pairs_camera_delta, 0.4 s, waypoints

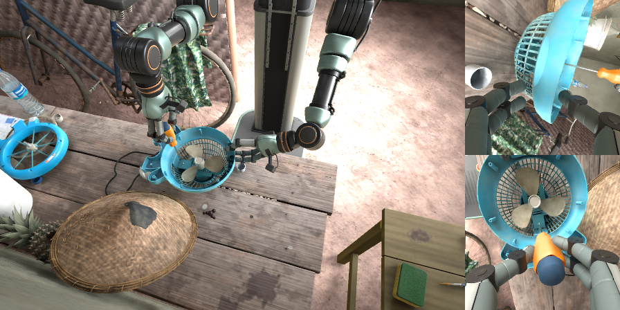R -172 -64 727, 7 58 81, -34 78 -53, 19, tips 0 -15 143, 12 19 146, -12 22 146. L 5 -8 827, -88 18 44, -47 -36 -80, 40, tips 0 29 145, 12 -28 146, -12 -28 146. Camera 1497, -7 -53 -85

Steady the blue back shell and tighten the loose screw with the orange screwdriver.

R: position x=-1 y=-4 z=-7 rotation rx=-3.5 ry=-25.8 rz=-42.3 grip=-15 thumb thumb_x=+0 thumb_y=+28 thumb_z=-15 index index_x=+0 index_y=-24 index_z=-10 middle middle_x=+0 middle_y=-26 middle_z=-10 | L: position x=+31 y=-20 z=-38 rotation rx=-0.4 ry=+0.3 rz=+0.4 grip=+1 thumb thumb_x=+0 thumb_y=+0 thumb_z=+0 index index_x=+0 index_y=+0 index_z=+0 middle middle_x=+0 middle_y=+0 middle_z=+0
